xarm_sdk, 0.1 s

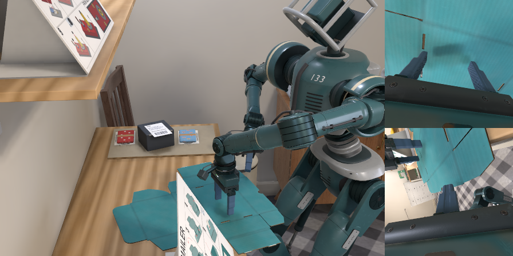R 261 -108 817, 46 71 -54, -12 -55 -83, 0. L 430 54 811, 1 1 -100, 0 -100 -1, 84. Base. Camera 973 1214 1670, -32 -85 -42, -93 36 -2
right.set_servo_cartesian([260.6, -108.1, 817.4, -122.9, -9.5, -26.6])
right.set_gripper_position(0)
left.set_servo_cartesian([430.1, 54.3, 811.4, -179.6, -0.4, -0.2])
left.set_gripper_position(649)
base.move(0.0, 0.0, 0.0)

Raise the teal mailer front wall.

right.set_servo_cartesian([250.9, -106.7, 816.7, -121.0, -9.3, -27.9])
base.move(0.0, 0.2, 0.0)
